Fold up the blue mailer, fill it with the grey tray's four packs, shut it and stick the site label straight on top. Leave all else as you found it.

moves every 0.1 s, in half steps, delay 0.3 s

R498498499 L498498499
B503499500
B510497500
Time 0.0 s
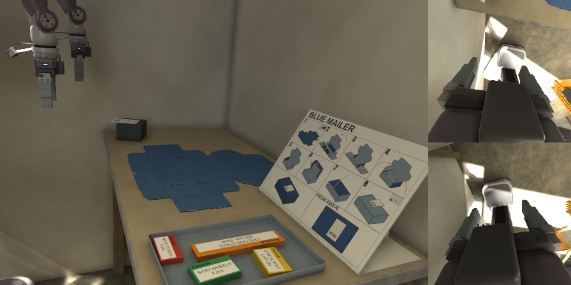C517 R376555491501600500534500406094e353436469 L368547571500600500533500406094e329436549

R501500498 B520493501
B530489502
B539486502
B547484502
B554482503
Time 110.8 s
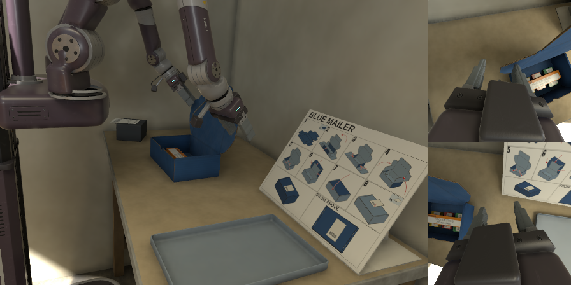C517 R521563471550574544567499426060e466456445 L479564584567574499496502400060e416459564

R490484515484500480500 L491498504
R484470532464500463503 L483498508
R473458542454496464500 L475498513
R470448547454490480511 L474500514
R472438548459482512500 L475500513
R474430552468474543519 L475500510500498500500
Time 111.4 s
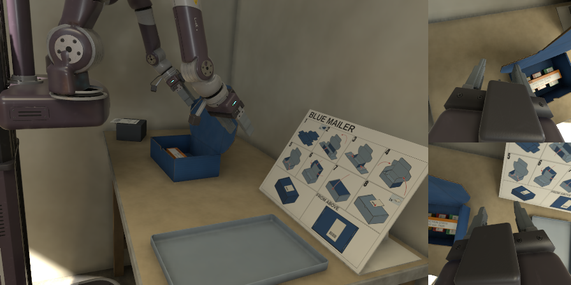C517 R518558476564571530565471430060e455453454 L476564585567574499496502400060e414458566

R477424554471472557500 L473498509500496500500
R483424556473474554507 L474498507500494500500
R500432567483484534500 L474498507500494500500
R519442574493492515505 L474498507500494500500
R530448579 L475500505500494500500
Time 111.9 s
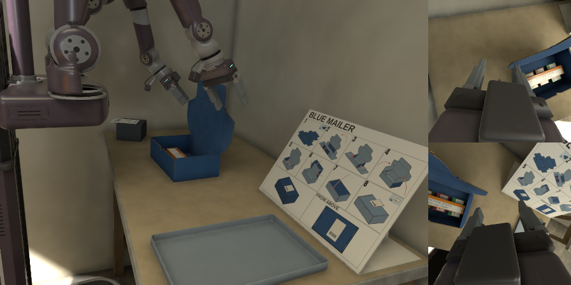C517 R512539490533593515587476456086e444443459 L469564588567574500499501400060e410458568

R534454581503500499500 L477498502500494500500
R533474583 L480498502500492500500
R530496583 L480498502500494500500
R523510572 L482498503500494500500
R518514554 L485498502
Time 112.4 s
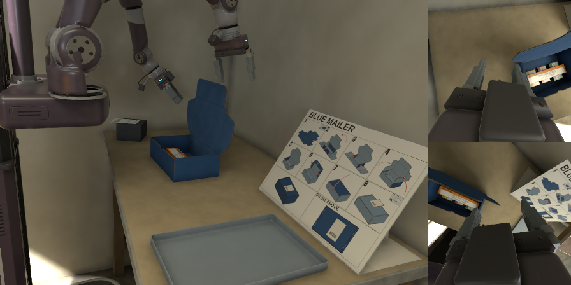C517 R519527512527595514589481460091e450446469 L463564590567574504505501400060e407457568

R509510530 L490498501500498500500
R505504510 L494498498
R503500499
hold
hold
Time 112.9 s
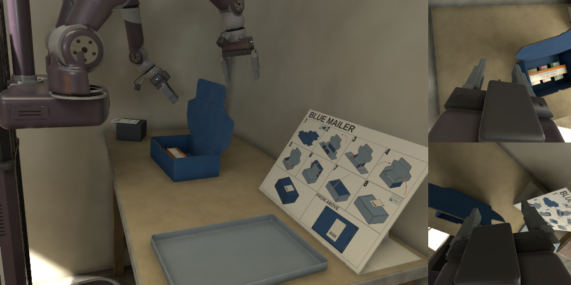C517 R523530525527595514589481459091e456452477 L460564591567574506508501400060e405456568

hold
hold
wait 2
R499498494
hold
hold
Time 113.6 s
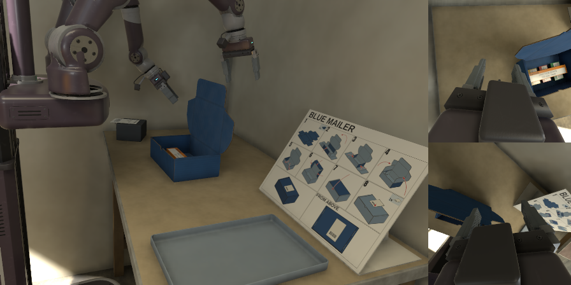C517 R523530525527595514589480459091e456452477 L460564591567574506508501400060e405456568

hold
R487498491
R475500487
R470506483
R470512483
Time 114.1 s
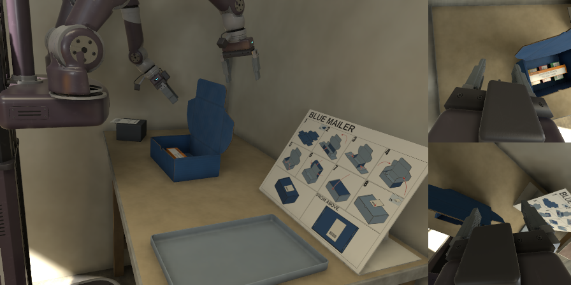C517 R522530524527595514589480459091e455452476 L460564591567574506508501400060e406456568

R477514488
R485514490
R487512491
R487510491
R481506488501500498500
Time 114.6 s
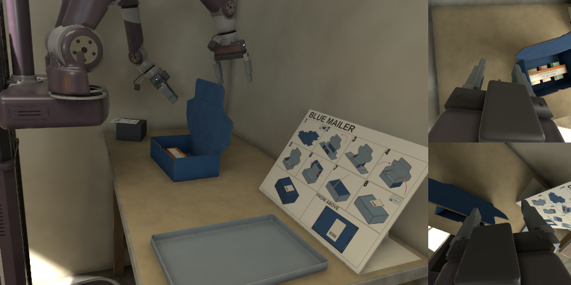C517 R516533521528595514589480459091e451449474 L460564591567574506508501400060e406456568

R474502486500500496500
R459502479500500496500
R449506472502500497500
R464504479
R485502490
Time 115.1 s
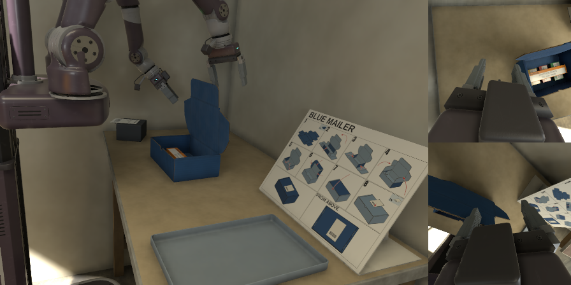C517 R508535517530594515589478459091e447446471 L460564591567574506508501400060e406456568

hold
hold
hold
hold
R517476506499500502500
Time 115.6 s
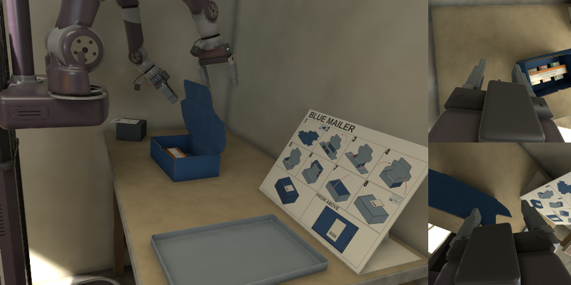C517 R505536516530594516589478459091e444445469 L460564591567574506508501400060e406456568

R536456514497500505500
R543466518
R540486519499500502500
R527494513
R511496505
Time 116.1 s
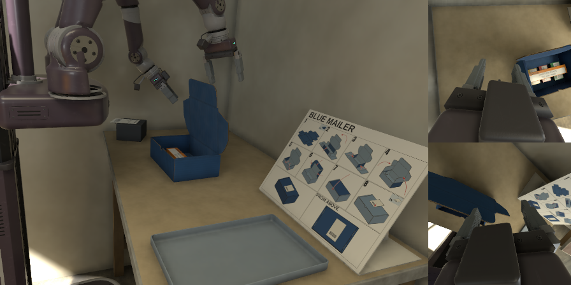C517 R511530518528595514589480459091e447446471 L460564591567574506508501400060e406456568

hold
hold
hold
hold
hold
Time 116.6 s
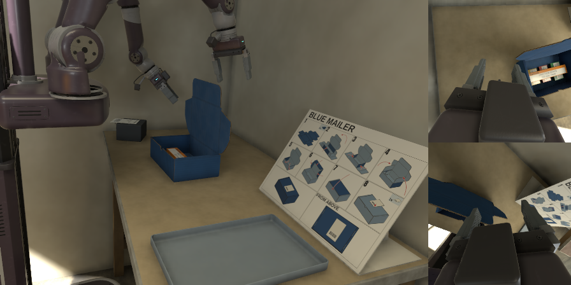C517 R515530520528595514589480459091e450448473 L460564591567574506508501400060e405456568

hold
R481500488
R467502481
R474504486
R488508492
R495512497
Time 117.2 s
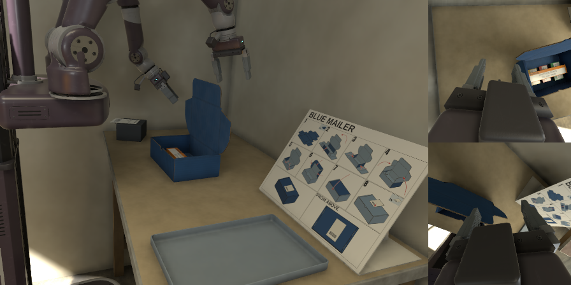C517 R513530519528595514589480459091e447446471 L460564591567574506508501400060e406456568

R493512496
R490512494499500502503
R487514491
R481516488501500498500
R475518487500500496500
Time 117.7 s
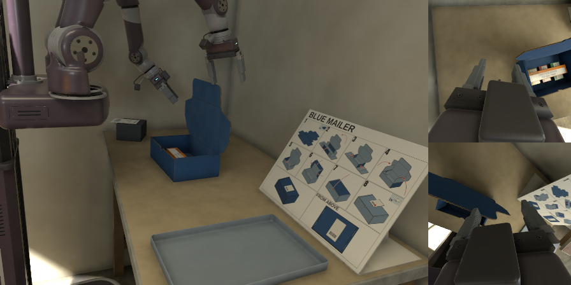C517 R510532518528595514589480459091e447446471 L460564591567574506508501400060e406456568

R466524483499502494500
R462528481499502494500
R475526487
hold
R503518502
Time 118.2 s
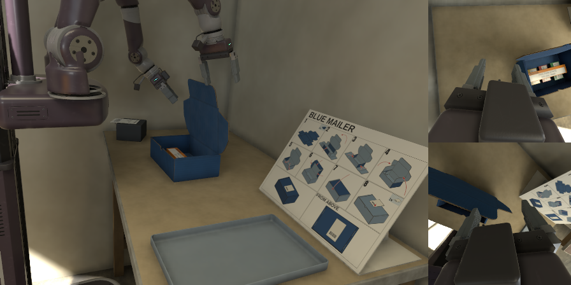C517 R503533514529594516589479459092e441443467 L460564590567574506508501400060e406456568

hold
hold
hold
hold
hold
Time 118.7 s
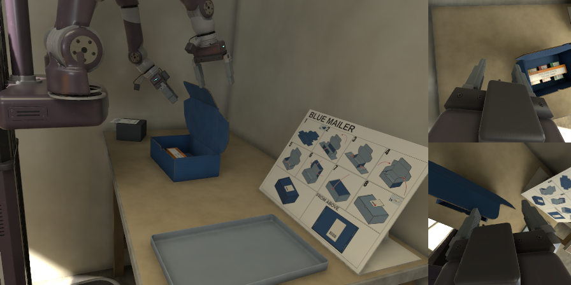C517 R501535513529594516589479459093e441443467 L460564591567574506508501400060e406456568

R482522491502500494500
R466540483504500490500
R466560483500496493500
R477568492492486497500
R495556511481456497500
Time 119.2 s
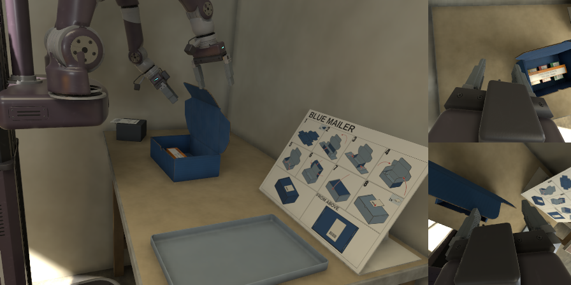C517 R498539511532593517588477459093e439443466 L460564591567574506508501400060e406456568

R511534528473424494500
R515524536469410497500
R514524537470414502492
R512530529477436509500
R510538518484460514475
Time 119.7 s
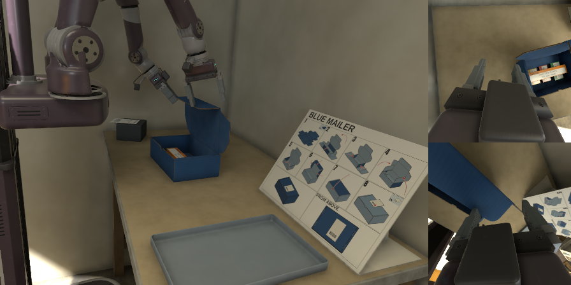C517 R496551516527595513595472510094e445448474 L460564591567574506508501400060e406456568

R508540510489480517500
R504538500492494516484
R503528499495500511500
R496524495495500508465
hold
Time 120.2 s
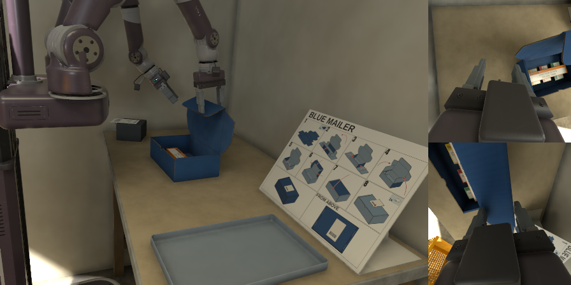C517 R499559521510599505589489545047e455457483 L460564591567574506508501400060e406456568

hold
R499528497
R499528497498502503522
hold
hold
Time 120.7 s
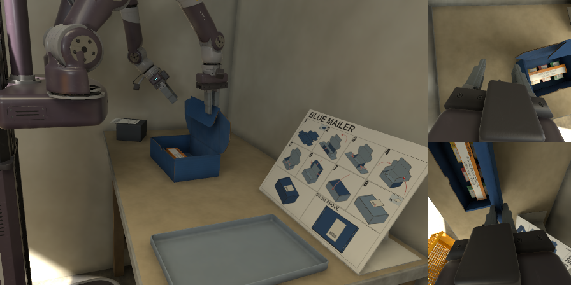C517 R499559521508600504589491545014e457458483 L460563591567574506508501400060e406456568

R496526495
R496524495498500503531
R494512494502500497500
R494492494508502488514
R492466490508504484500
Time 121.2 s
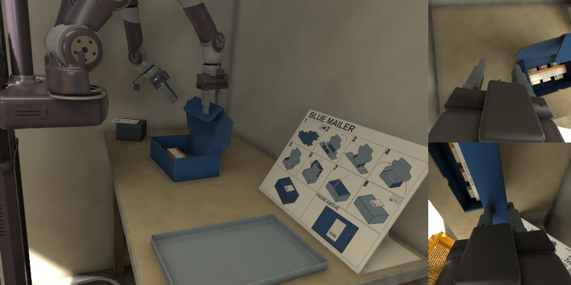C517 R499560521508600504589491545066e456458483 L460564591567574506508501400060e406456568

R492438490510510485500
R494434487513520487500
R500442481515532488489 L499498497
R513464454514540497500 L509500501
R523484422514544504485 L516500505
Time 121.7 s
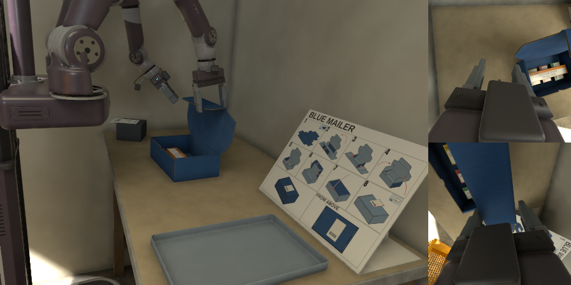C517 R498552520521597511589477539080e448449477 L460564591567574506508501400060e405456568

R529496407517546506500 L518500505
R531502406521548501500 L519498503
R531518418526550486500 L517496504
R534532432531550470500 L514498504
R533538441535548463500 L513500506
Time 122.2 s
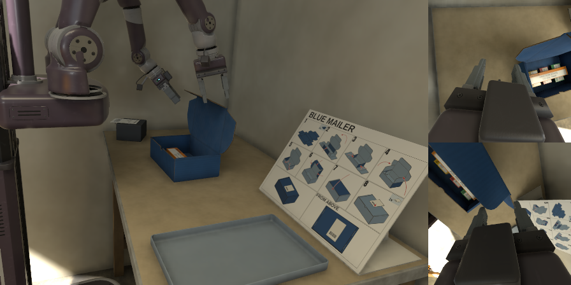C517 R503546503527595516596473498061e445444464 L464564592567574506508501400060e408457568

R535538442539546461500 L515498507
R539540439541544462500e555546492 L516498505
R541540448542538472500e570554495 L513498501
R542534482541518503500 L511500502
R546526513540498530500 L510498504
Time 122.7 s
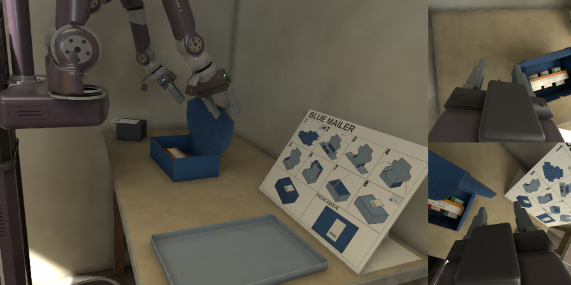C517 R512554487560576526575459448061e452451460 L468564594567574506508501400060e410458569

R540518519532490539500 L510498504
R530514512522490536500 L508498503501500503500
R517508506512492522500 L504498500
R508502503506496509500
R499500502
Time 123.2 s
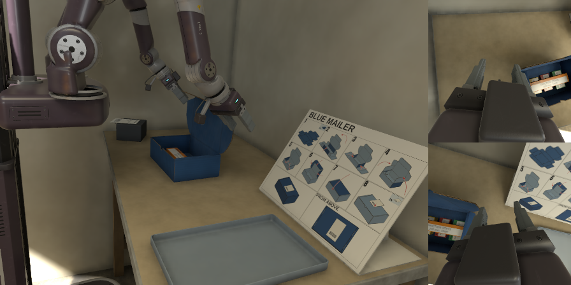C517 R524562486551573545573491432061e468458454 L471564595567574506508501400060e411459569

R497498501500500500500
hold
hold
hold
hold
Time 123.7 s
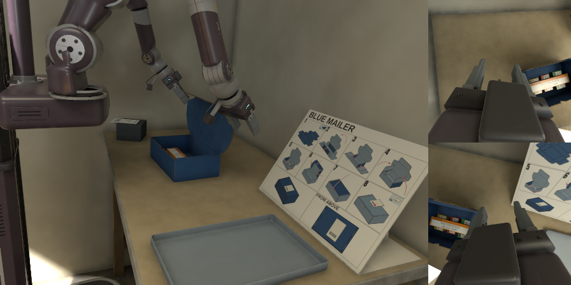C517 R526563486545574550575499434061e470458453 L472564595566575506508501400060e412459569

hold
R497498501
hold
hold
hold
R496498514 L496500488500498500500
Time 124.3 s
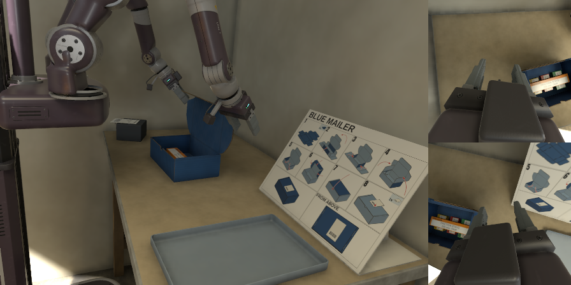C517 R526563487545574549575499434061e470458453 L472564595566575506508501400060e412459569

R488498526 L492500476
R473496516500498500500 L482498469
R460496500 L472496470
R448498493502498501500 L463498465498500499500
R444500495503496502500 L462502459497502498500
R444502507504490505500 L470502450494510498500
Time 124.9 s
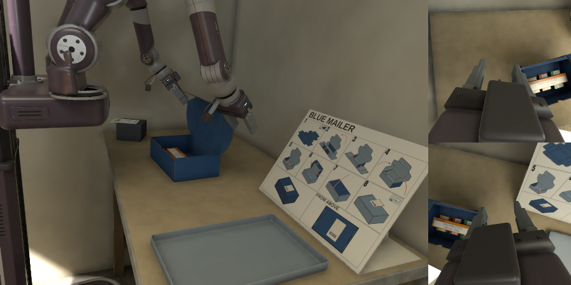C517 R521563489545575550575499434060e467457455 L469564590566575507509501400059e410457566

R446504518503484507506 L483504444493518500508
R453508529499468502500 L499508445498532503500
R464510541494452494508 L512508448508548503508
R484502547490436482500 L527500458523564498500
R499492547486424470500 L538492470533576493500
